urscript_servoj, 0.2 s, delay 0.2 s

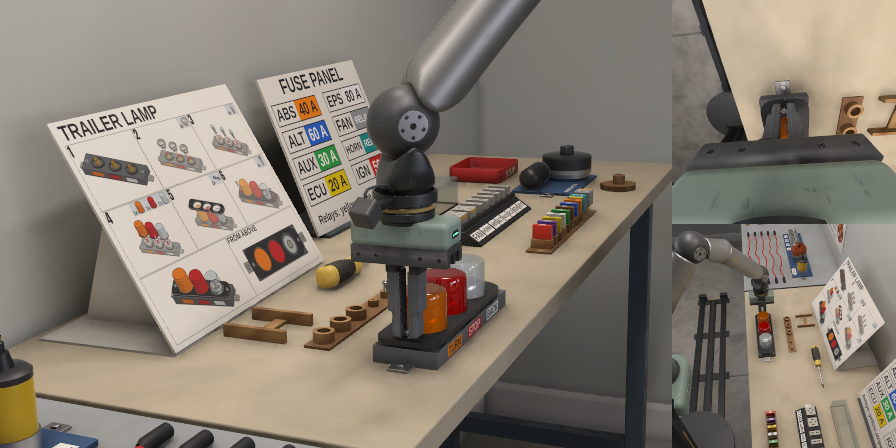R joints 54 39 3 100 -2 42 -51, 366 -422 44, 0 0 -100, 1 -100 0, 8. Torso joints 489. Camera 1404 18 425, -87 -44 -23, -44 90 -4
servoj([0.9509, 0.6757, 0.0490, 1.7435, -0.0427, 0.7252, -0.8910])
rq_move(236)
set_torso([0.489])

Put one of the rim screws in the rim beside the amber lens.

servoj([0.9530, 0.6771, 0.0491, 1.7440, -0.0429, 0.7233, -0.8928])
rq_move(211)
